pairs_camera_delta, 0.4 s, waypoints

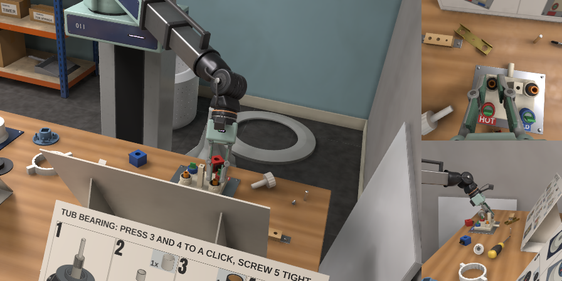R 13 87 1205, -14 99 -8, -99 -13 6, 19. Base. Camera 752, 8 -85 -51

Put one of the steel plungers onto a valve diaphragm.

position x=+39 y=-19 z=-10 rotation rx=+0.2 ry=-1.7 rz=-1.0 | base forward=+0 left=+0 turn_left=+0.0
